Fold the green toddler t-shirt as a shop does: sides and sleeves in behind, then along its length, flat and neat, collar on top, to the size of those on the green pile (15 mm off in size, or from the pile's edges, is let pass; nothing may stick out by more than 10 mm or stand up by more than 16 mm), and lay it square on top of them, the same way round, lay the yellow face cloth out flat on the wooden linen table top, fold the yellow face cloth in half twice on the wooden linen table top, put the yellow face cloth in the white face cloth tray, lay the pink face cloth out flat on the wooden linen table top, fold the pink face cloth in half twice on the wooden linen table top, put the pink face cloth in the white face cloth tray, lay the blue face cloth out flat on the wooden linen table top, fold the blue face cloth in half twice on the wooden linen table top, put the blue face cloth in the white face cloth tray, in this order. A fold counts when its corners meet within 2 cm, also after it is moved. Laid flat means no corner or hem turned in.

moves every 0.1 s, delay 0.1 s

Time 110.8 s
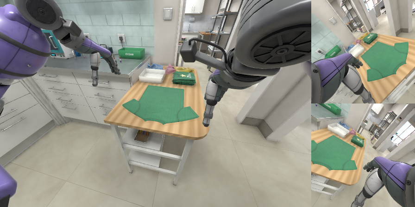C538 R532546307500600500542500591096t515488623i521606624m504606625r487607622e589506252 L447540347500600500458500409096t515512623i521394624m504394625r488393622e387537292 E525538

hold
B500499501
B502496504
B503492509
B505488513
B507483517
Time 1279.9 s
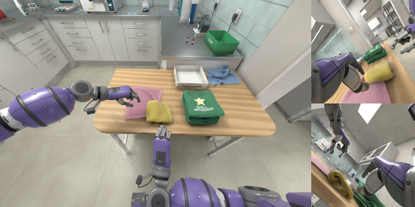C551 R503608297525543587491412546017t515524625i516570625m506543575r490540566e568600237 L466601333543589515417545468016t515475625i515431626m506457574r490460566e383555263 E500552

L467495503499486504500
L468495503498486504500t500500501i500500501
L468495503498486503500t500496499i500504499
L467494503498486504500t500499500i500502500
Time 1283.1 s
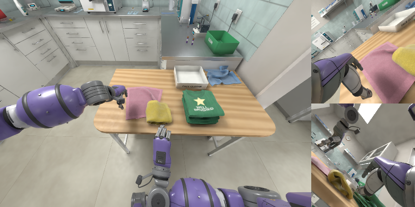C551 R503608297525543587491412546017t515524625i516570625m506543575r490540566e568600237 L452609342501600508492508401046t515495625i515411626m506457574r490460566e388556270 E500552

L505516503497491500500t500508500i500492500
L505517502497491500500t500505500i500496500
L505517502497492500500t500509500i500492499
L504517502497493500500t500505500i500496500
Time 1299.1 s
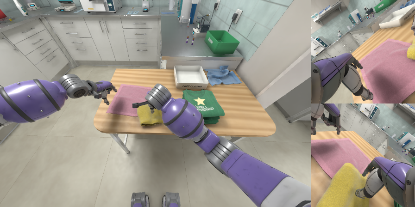C551 R489611335500600501486499599029t515516625i515577626m506543575r490540566e550591269 L430609351504599512472512405055t515500625i515405626m506456574r490460566e381549263 E500552

R512485495499495499500 L496488479509512497500t500490499i500509499
R515485495499495499500t500497500i500503500 L496492480509512496500t500491499i500510499
R517487494499494500500 L496495482508513495500t500501500i500501500
R517491495500494500500t500498500i500503500 L496497485507512494500t500495500i500507500m500500498r500500498
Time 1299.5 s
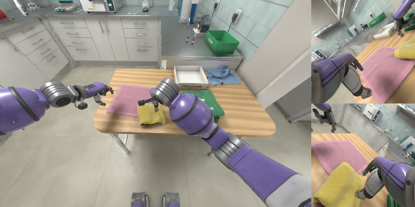C551 R494605333500600500479500598034t515513625i515580626m506543575r490540566e556589272 L429604343511597523457526414039t515490624i515416625m506456575r490460566e374543253 E500552

R514495496500496500500 L497497489506510495500t500498500i500503500m500500499r500500499
R512498497499496500500i500501500 L497498490505509496500t500492500i500505500
R511499497499497500500t500498500i500501500 L497498492505508496500t500491500i500505500m500500501r500500501
R511501497500497500500 L497499493505507496500t500497500
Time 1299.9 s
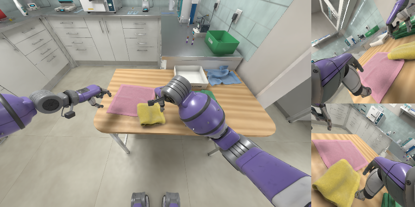C551 R501603331500600500472500596036t515511625i515582626m506543575r490540566e564588270 L428602338522593530446537424031t515485625i515421625m506456574r490460566e371538246 E500552

R510501498500497500500i500501500 L497500493504507497500t500497500i500505500
R511501498500497500500i500501500 L498500493504507497500t500497500i500505500
R512501498500497500500i500501500 L498499493505508496500i500505500
R512503497500497500500 L498500493505508496500t500496500i500505500
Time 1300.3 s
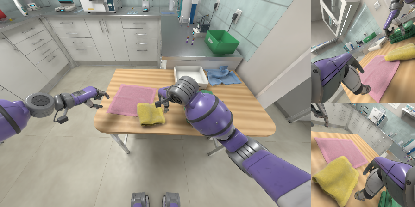C551 R504603330500600500469500595038t515510625i515583626m506543575r490540566e567588269 L427602336528590532442543431025t515481625i515426625m506456574r490460566e371541243 E500552

R510503498500497500500 L498499494505507497500t500496500
R507502499 L498499497504504498500t500499500i500501500
Lt500494499i500506499m500500499r500500499
Lt500498500i500501500m501500500r500499500
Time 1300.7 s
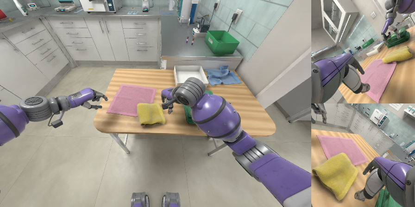C551 R508604330500600500466500594038t515510625i515584626m506543575r490540566e572587266 L426602334535587535439549439020t515478625i516430625m506456574r490460566e371544240 E500552

Lt500496499i500503499m500500499r500500499
Lt499501500i499498500m500500501r500500501
R496504499500501500500t500502500i500497500m500500499r500500499
R492510499500502500500t500499500i500500499r499500500
R488516499500504500500t500500499i500498500r499500500
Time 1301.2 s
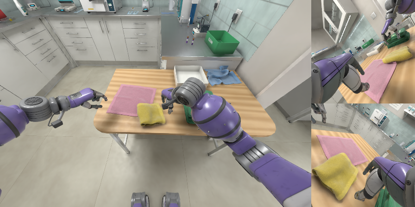C551 R508604330500600500466500594038t515510625i515583626m506543574r490540566e571587266 L426602334535587535439549439017t515475624i515431625m506457574r490460566e371544240 E500552

R487520499501506500500t500506499i500494500m500500499r500500499
R489522500501505500500t500501499i500500501m500500501r501500500
R493523500501504500500i500502500m500500501
R496522500500503500500i500503500
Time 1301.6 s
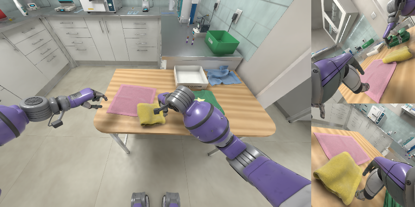C551 R503613330500600501473499596034t515513624i515580626m506543574r490540566e566592263 L426602334535587535439549439017t515476624i515431625m506457575r490460567e371544240 E500552

R498519500t500499501
R499513500500501500500
hold
R500501500
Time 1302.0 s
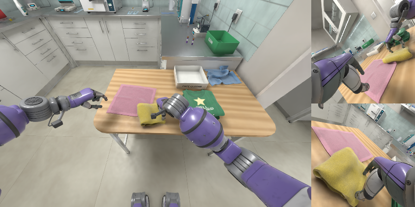C551 R502620329500600501475499597036t515511625i515582626m506543574r490540566e565593261 L426602334535587535438549439017t515476624i515431625m506457575r490460567e371544240 E500552

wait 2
R500501500
R500502500
hold
R500502500i500501500
R500502500t500500499
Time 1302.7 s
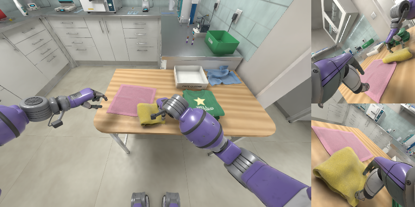C551 R502620330500600501475499597036t515511625i515582626m506543574r490540566e565593261 L426602334535587535438549439017t515476624i515431625m506457575r490460567e371544240 E500552

R500503500i500500499
Rt500503500i500497500
Rt501509500i501491500m500500498r500500498
Rt501514499i501486499m500500497r500500497
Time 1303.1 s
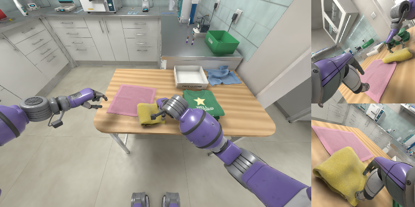C551 R502620330500600501475499597035t515512624i515581625m506543574r490540566e565593261 L426602334535587535439549439017t515476624i515431625m506457575r490460567e371544240 E500552

R500502500t501511499i501488499m500500497
R500503500t500506499m500500497r500500497
Rm500500497r500500497
Rt499500500i499499500m500500497
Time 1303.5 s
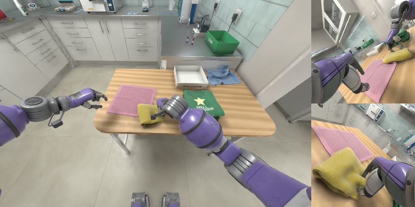C551 R502621330500600501475499597018t516524623i516570624m506543570r490540562e565593261 L426602334535587535439549439017t515476624i515431625m506457575r490460567e371544240 E500552

Rm500500497r500501498
Rt500498501i500501501m500500499r500501500
Rt500495501i500505501m500500503r500500503
Rt500492501i500508501m500500506r500499506
Rt500492500i500509500m500500506
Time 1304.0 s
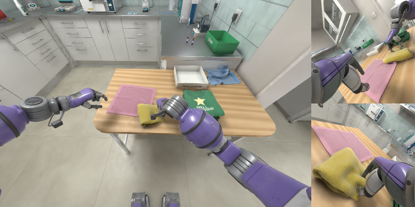C551 R502621330500600501475499597019t515522624i515570625m506543568r490541561e565593261 L426602334535587535439549439017t515476624i515431625m506457575r490460567e371544240 E500552

Rt500493500i500509500
Ri500507500
Rt499496500i499506500
R501503500t499500501i499502501
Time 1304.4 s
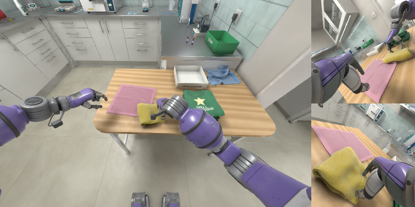C551 R502621330500600501475499597031t515515624i515578625m506543574r490540566e565593261 L426602334535587535439549439017t515476624i515431625m506457575r490460567e371544240 E500552

Rt500505500i500497500
Rt501511499i501491500m500500498r500501498
Rt501516497i502486498m500500497r500500497
Rt501514498i502486498m500500497
